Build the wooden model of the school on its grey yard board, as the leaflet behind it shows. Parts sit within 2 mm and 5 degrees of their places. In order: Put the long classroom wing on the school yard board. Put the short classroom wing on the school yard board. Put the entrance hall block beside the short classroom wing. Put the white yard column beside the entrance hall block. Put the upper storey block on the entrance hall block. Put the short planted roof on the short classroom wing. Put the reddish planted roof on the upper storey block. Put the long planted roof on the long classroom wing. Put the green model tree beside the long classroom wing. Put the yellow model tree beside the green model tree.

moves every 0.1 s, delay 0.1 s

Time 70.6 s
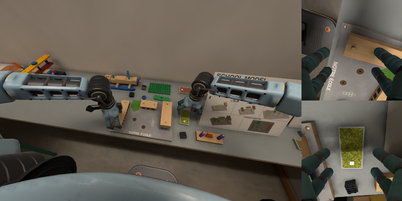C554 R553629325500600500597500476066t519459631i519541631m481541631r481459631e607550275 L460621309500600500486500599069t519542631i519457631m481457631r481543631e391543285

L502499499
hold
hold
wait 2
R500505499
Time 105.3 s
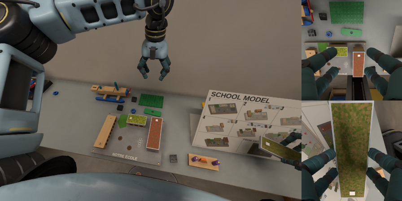C554 R617601267501600500463501407046t518469630i519532631m481532631r481469631e621554191 L506570333500600500598500482045t519531631i519470631m481470631r481530631e434524307

R445525516500444501500
R459530509500462501500
R473528502500479502500
R485519497
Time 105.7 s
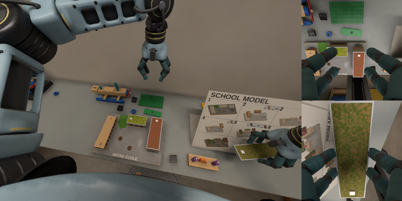C554 R603610271501600500512500401046t518469630i519532631m481532631r481469631e625553197 L506571333500600500598500482045t519531631i519470631m481470631r481530631e434524307

hold
hold
R498500499500500500500
hold
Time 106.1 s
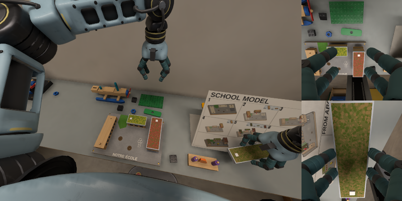C554 R601613270500600500514500401046t518469630i519532631m481532631r481469631e625553197 L506570333500600500598500482045t519531631i519470631m481470631r481530631e434524307

hold
B500504500
B500515500
B500530500
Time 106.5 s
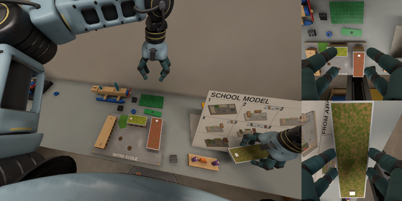C554 R600613270499600500514500401046t518469630i519532631m481532631r481469631e623553198 L505570333500600500598501482045t519531631i519470631m481470631r481530631e432524307

B500545501
B500554501
B500558501
B499554500
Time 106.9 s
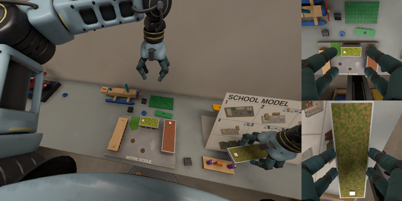C554 R601612270500600500514500401046t518469630i519532631m481532631r481469631e625553198 L505571333500600500598500482045t519531631i519470631m481470631r481530631e434524307

B499546500
B500532500
B500516500
hold
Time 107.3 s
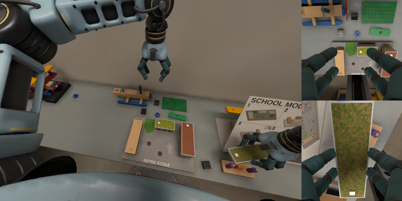C554 R602612270500600500514500401046t518469630i519532631m481532631r481469631e627553197 L506570333501600500598499482045t519531631i519470631m481470631r481530631e436524307

hold
Rt500525493i499460483m499460483r499539483
hold
hold
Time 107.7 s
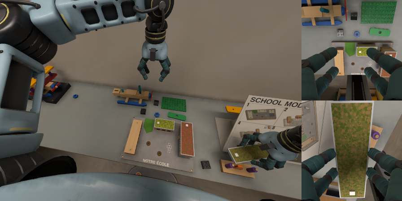C554 R601613270499600500514500401046t518469630i519532631m481532631r481469631e624553198 L505570333500600500598500482045t519531631i519470631m481470631r481530631e433524307

hold
hold
hold
R501491500
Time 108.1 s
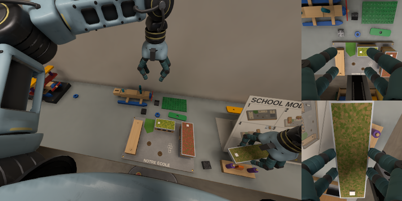C554 R601613270500600500514500401046t518469630i519532631m481532631r481469631e625553197 L506571333500600500598500482045t519531631i519470631m481470631r481530631e434524307

R500479502
R498459502
R493444503500498500500
R477443510500494500500
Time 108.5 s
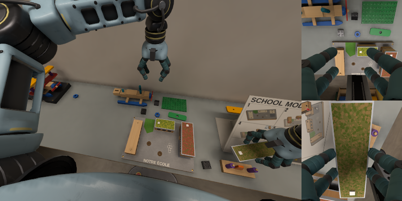C554 R601602271500600501514501401046t518469630i519532631m481532631r481469631e625552198 L506571333500600500598500482045t519531631i519470631m481470631r481530631e434524307

R458451519500488500500
R438469528499483500500
R425484531499479500500
R414494526499477500500e500479598
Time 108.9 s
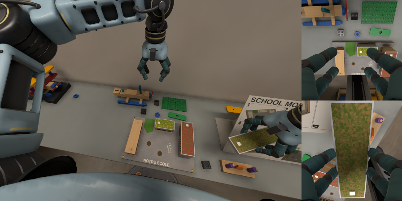C554 R585590279500600500530500405046t518469630i519532631m481532631r481469631e630548219 L506571333500600500598500482045t519531631i519470631m481470631r481530631e434524307

R409498518500475501500e488476597
R408499506500474501500
R410500497500472501500
R412500496500472501500i499460483m499460483r499539483
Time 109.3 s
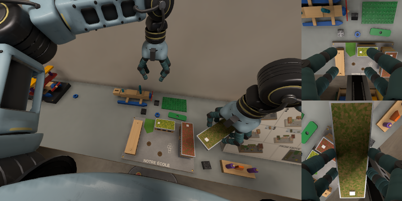C554 R556589283501600500556499417046t518469630i519532631m481532631r481469631e624540251 L506570333500600500598500482045t519531631i519470631m481470631r481530631e434524307

R415500500500471502500i499460483m499460483r499539483
R415500506500471502500i499460483m499460483r499539483
R415500510500471502500i499460483m499460483r499539483e428492564
R415500512500472501500i499460483m499460483r499539483e424492554
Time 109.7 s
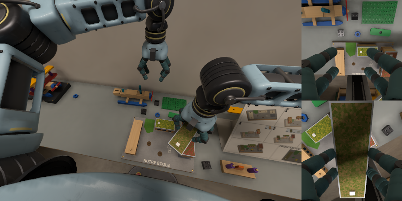C554 R529589285501600499580499440046t518469630i519532631m481532631r481469631e604536276 L506571333500600500598500482045t519531631i519470631m481470631r481530631e434524307

R415501513500473501500i499460483m499460483r499539483
R415501514500475502500i499460483m499460483r499539483
R416503514501476502500i499460483m499460483r499539483
R421514513501478502500i499460483m499460483r499539483
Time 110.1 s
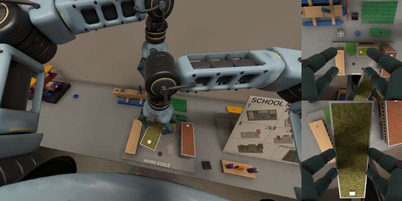C554 R501589290501600499594499465046t518469630i519532631m481532631r481469631e577535289 L506571333500600500598500482045t519531631i519470631m481470631r481530631e435524307

R430530511501481501500i499460483m499460483r499539483
R451551508501487501500i499460483m499460483r499539483
R473568504i499460483m499460483r499539483
R490576501501497502500i499460483m499460483r499539483
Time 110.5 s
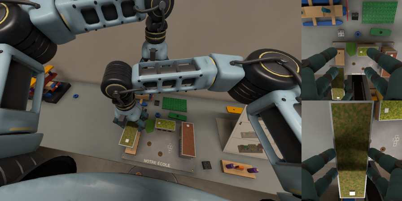C554 R483603293502600499598498481046t518469630i519532631m481532631r481469631e559542292 L506571333500600500598500482045t519531631i519470631m481470631r481530631e435524307

R498575499i499460483m499460483r499539483
R500561498i498460483m498460483r498539483
R500544498501499501500i498460483m498460483r498539483
R500525498t501524493i498460483m498460483r498539483
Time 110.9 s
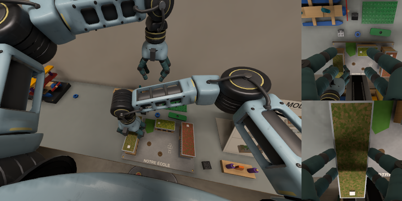C554 R482624293500600499598500482046t518469630i519532631m481532631r481469631e556551292 L506571333500600500598500482045t519531631i519470631m481470631r481530631e434524306

R501512498i498460483m498460483r498539483
Ri498460483m498460483r498539483
Ri498460483m498460483r498539483
Ri498460483m498460483r498539483
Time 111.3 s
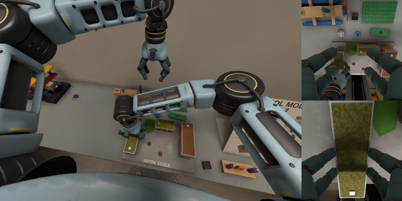C554 R482627293500600499599500483046t519469630i519532631m481532631r481469631e556553292 L506571333500600500598500482045t519531631i519470631m481470631r481530631e434524307

Ri498460483m498460483r498539483
Ri498460483m498460483r498539483
Ri499460483m499460483r499539483
R502500499i499460483m499460483r499539483
Ri499460483m499460483r499539483
Ri499460483m499460483r499539483
Ri499460483m499460483r499539483
Ri499460483m499460483r499539483
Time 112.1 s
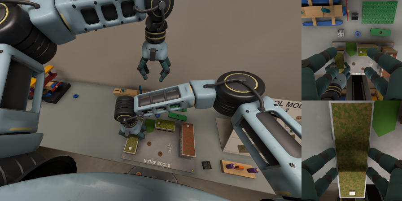C554 R482628293500600499599500483046t519469630i519532631m481532631r481469631e556553292 L506571333500600500598500482045t519531631i519470631m481470631r481530631e435524307

Ri499460483m499460483r499539483
Ri499460483m499460483r499539483
R500500499i499460483m499460483r499539483
R500501499499500500500i499460483m499460483r499539483
R499503499i499460483m499460483r499539483
R500503499
R500504498
R500503499
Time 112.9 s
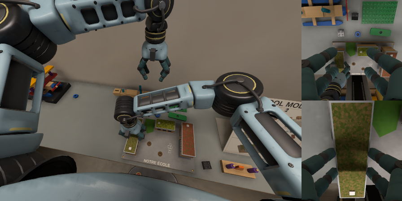C554 R482629293500600498599500483046t519469630i519532631m481532631r481469631e556554292 L506571333500600500598500482045t519531631i519470631m481470631r481530631e435524307

R500503499
hold
hold
hold
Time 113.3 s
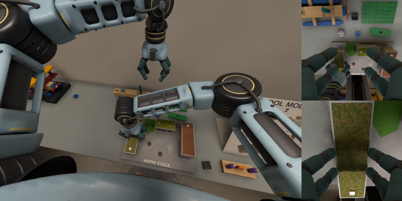C554 R482630293500600498599500483046t519469630i519532631m481532631r481469631e556554292 L506571333500600500598500482045t519531631i519470631m481470631r481530631e435524307

R501500499
R501502499
R501503499
R501503499
R500502499
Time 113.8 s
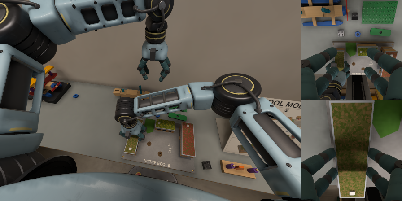C554 R482631293500600498599500483046t519469630i519532631m481532631r481469631e556555292 L506571333500600500598500482045t519531631i519470631m481470631r481530631e435524307

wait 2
Rt499518496i499468489m499468489r499531489
Rt500506499i500489498m500489498r500511498
Rt500499500i500501500m500501500r500499500
Rt501497500i500503500m500503500r500497500
Rt500495500i500505500m500505500r500495500
Rt500494500i500505500m500505500r500494500
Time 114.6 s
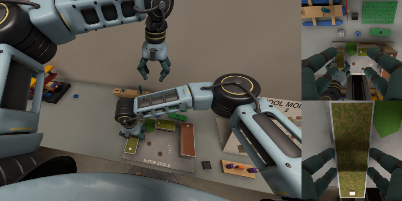C554 R482631293500600499599500483052t519467630i519534631m481534631r481467631e555555292 L506571333500600500598500482045t519531631i519470631m481470631r481530631e435524307

R501500499
hold
Rt499499501i500501500m500501500
hold
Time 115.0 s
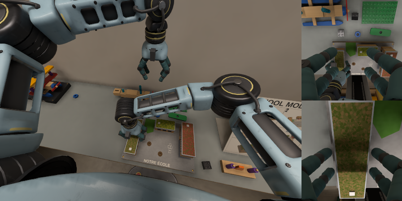C554 R482631293500600498599500483061t519461631i519539631m481538631r481462631e556555292 L506571333500600500598500482045t519531631i519470631m481470631r481530631e435524307

hold
R502493499
R505485498t500505500i500495500m500495500r500505500
R517475494
R532469491t500505500i500495500m500495500r500505500
R550470487t500505500i500495500m500495500r500505500
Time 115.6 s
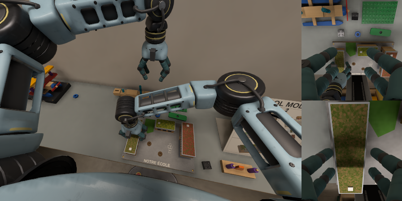C554 R485626292500600499599500483054t518465631i519535631m481535631r481465631e561551292 L506571333500600500598500482045t519531631i519470631m481470631r481530631e435524306

R562475483i500495500m500495500r500505500
R569481481500500499500t500511498i500483497m500483497r500517497
R571484481t500504499i500494499m500494499r500506499
R568486481500500499500t500499500i500501500m500501500r500499500
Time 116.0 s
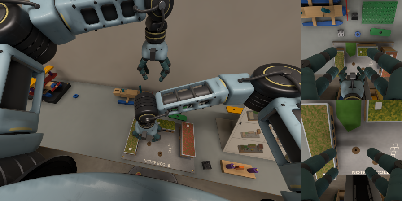C554 R504618288499600500599501483037t518473630i519526630m481526630r481474630e582545289 L506571333500600500598500482045t519531631i519470631m481470631r481530631e434524307

R563488482500500499500
R550491485m500506501
R535494489i500503501r500497501e533492479
R519496494
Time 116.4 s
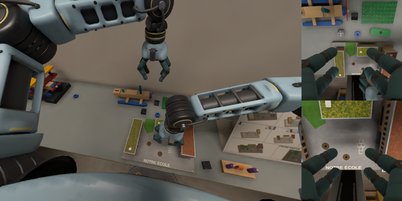C554 R524614283499600500599501483043t518470631i519529630m481529631r481471631e599542280 L506571333500600500598500482045t519531631i519470631m481470631r481530631e434524307

R508498497
hold
hold
hold
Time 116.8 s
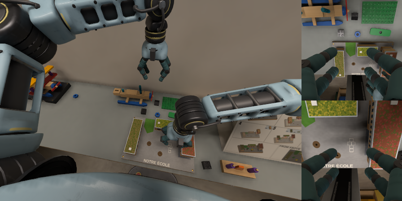C554 R527613282500600500599500483045t518470631i519531631m481530631r481469631e601541279 L506570333500600500598500482045t519531631i519470631m481470631r481530631e434524307

B500499499
B502493492
B506482479
B510468464
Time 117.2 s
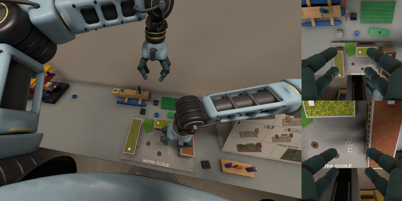C554 R528613282501600500599499483045t518470631i519531631m481530631r481469631e603541279 L506570333501600500598499482045t519531631i519470631m481470631r481530631e437524307

B512456451
B514447441
B515441434
B516438431
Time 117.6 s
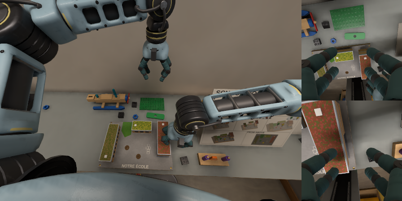C554 R527613281500600499599500483045t518470631i519531631m481530631r481469631e601541278 L506570333500600500598500482045t519531631i519470631m481470631r481530631e435524306

R499499498 B516439432
B515444436
B513451444
B510461455
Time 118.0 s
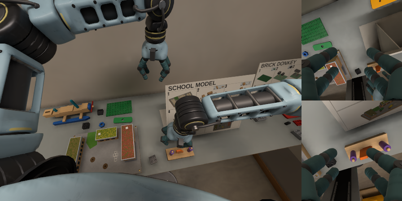C554 R527613281500600499599500483045t518470631i519531631m481530631r481469631e600541278 L505570333500600500598500482045t519531631i519470631m481470631r481530631e433524306

B507473470
B504487485
B504494491
B510490484
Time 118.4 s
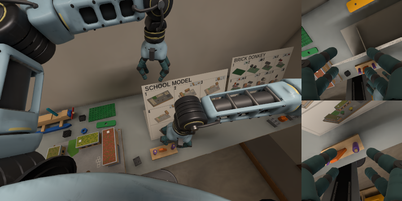C554 R526613282500600500599500483045t518470631i519531631m481530631r481469631e600541280 L505570333500600500598500482045t519531631i519470631m481470631r481530631e433524307

B519479469
B528468455
B534459443
B538453435
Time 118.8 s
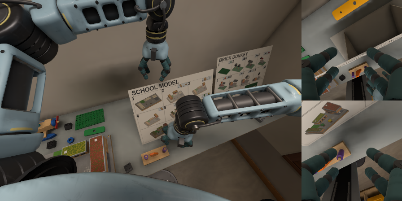C554 R528613282500600499599500483045t518470631i519531631m481530631r481469631e603541279 L507570333500600500598500482045t519531631i519470631m481470631r481530631e436524307

B540451432
B540451432
B538454435
B534459441
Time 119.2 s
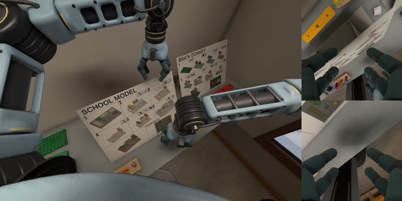C554 R527613281500600500599500483045t518470631i519531631m481530631r481469631e601541278 L506570333500600500598500482045t519531631i519470631m481470631r481530631e434524306

B528467452
B521476465
B512486480
hold
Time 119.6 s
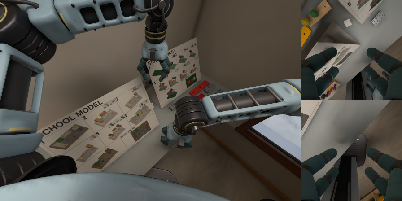C554 R526613281500600499599500483045t518470631i519531631m481530631r481469631e599541278 L505570332500600500598500482045t519531631i519470631m481470631r481530631e432524306

hold
hold
hold
hold
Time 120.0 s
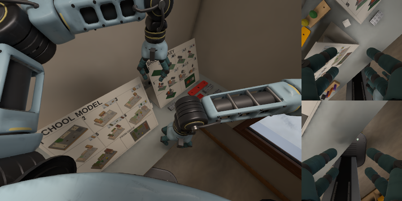C554 R527613282500600500599500483045t518470631i519531631m481530631r481469631e602541279 L506570333500600500598500482045t519531631i519470631m481470631r481530631e435524307

hold
hold
hold
L503499492500497500500
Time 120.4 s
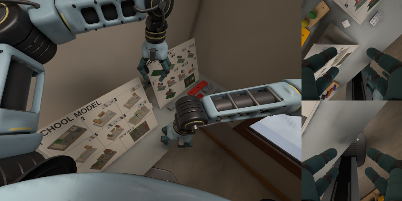C554 R527613282500600500599500483045t518470631i519531631m481530631r481469631e601541279 L506570333500600500598500482045t519531631i519470631m481470631r481530631e434524307

L509500484499493500500
L520500469498483500500
L527500456496474500500
L525500452495464500500
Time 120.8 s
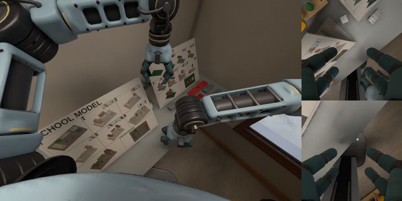C554 R527613282500600500599500483045t518470631i519531631m481530631r481469631e601541279 L511570325500600498600500498045t519531631i519470631m481470631r481530631e437523306

L515500459493457499500
L491501489493450497500
L468500521492446496500e465502495
L452500545493443495500e454505492
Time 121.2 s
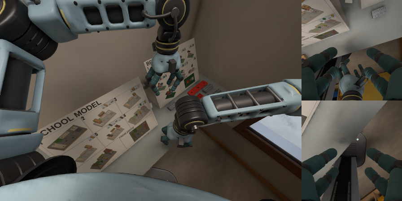C554 R527613282500600500599500483045t518470631i519531631m481530631r481469631e601541279 L511571319505600492587499549045t519531631i519470631m481470631r481530631e433521306

L445500554493442494500e452507490
L444500556495442493500
L444500556496442493500
L444500556497444493500
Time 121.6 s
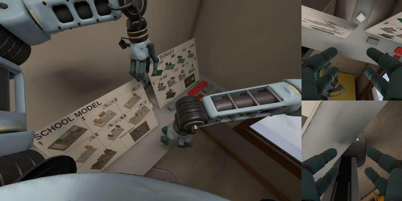C554 R527613282500600500599500483045t518470631i519531631m481530631r481469631e601541279 L494571337519598493538500592045t519531631i519470631m481470631r481530631e418524301

L445502555499446493500
L447511553500450494500
L452524548501455494500
L465544535502464496500
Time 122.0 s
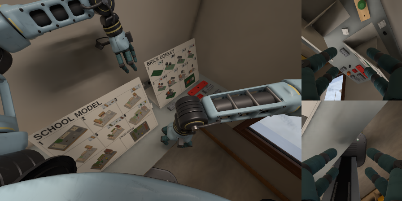C554 R527613282500600500599500483045t518470631i519531631m481530631r481469631e602541279 L477574355528596505480501598045t519531631i519470631m481470631r481530631e408528298

L479561520502474497500e487519497
L492572508502485499500
L498576502
L501575499
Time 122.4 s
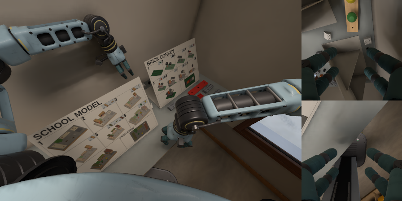C554 R527613282500600500599500483045t518470631i519531631m481530631r481469631e602541279 L471595361528595513458501591045t519531631i519470631m481470631r481530631e405535297

L501570498
L501556497
L501540497
L502522497
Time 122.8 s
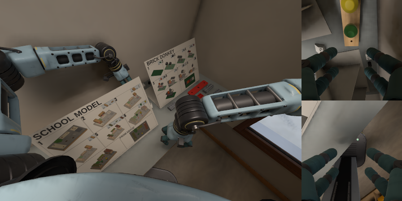C554 R527613282500600500599500483045t518470631i519531631m481530631r481469631e602541279 L471615361528595513457500590045t519531631i519470631m481470631r481530631e406542299

hold
hold
L501500499
hold
hold
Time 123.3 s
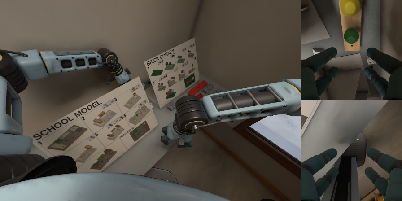C554 R527613282500600500599500483045t518470631i519531631m481530631r481469631e602541279 L471618361528595513458500591045t519531631i519470631m481470631r481530631e406543300

hold
hold
L501498499
hold
hold
L501499499
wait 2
L501506498
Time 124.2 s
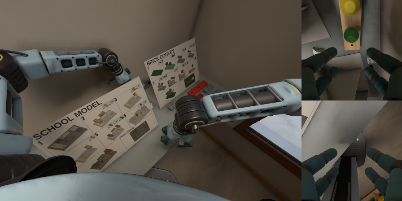C554 R527613282500600500599500483045t518470631i519531631m481530631r481469631e601541279 L471618361528595513458500591045t519531631i519470631m481470631r481530631e406543300

L501514498
L501525499
L500532499t500499500i500501500m500501500r500498500e508509506
L500532499t500496499i500507499m500507499r500493499e509510507
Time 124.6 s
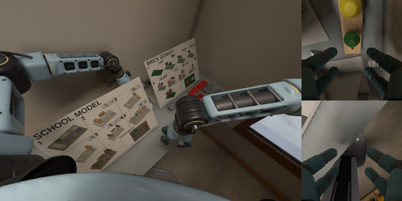C554 R527613282500600500599500483045t518470631i519531631m481530631r481469631e602541279 L472624361528595513458500591045t519531631i519470631m481470631r481530631e407545301

L500526498t500499500i500501500m500501500r500499500
L500516499500500500500t500495499i500508498m500507498r500493498
Lt500500501i500499500m500499500r500502500
hold
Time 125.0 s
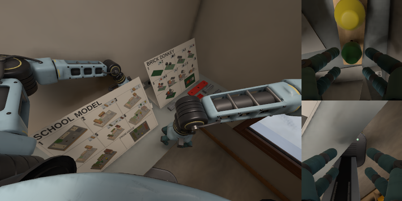C554 R527613282500600500599500483045t518470631i519531631m481530631r481469631e601541279 L472632361528595513458500591036t519527631i519475630m481474630r481525630e409548302

Lt500495501i500504501m500504501r500496501
Lt500497499i500501500m500501500r500498500
Lt500494499i500508499m500508499r500492499
Lt500494500i500505500m500505500r500495500
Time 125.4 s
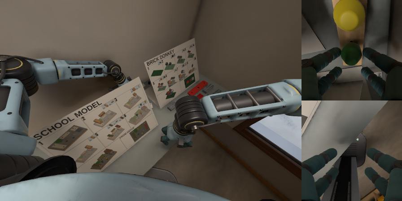C554 R527613282500600500599500483045t518470631i519531631m481530631r481469631e601541279 L472632361528595513458500591032t519524631i519476631m481476631r481523631e409548302

Lt500496500
Lt500501500i500499500m500504500r500496500
Li500499500m500504501r500496501
Lt500496499i500505499m500503499r500497499
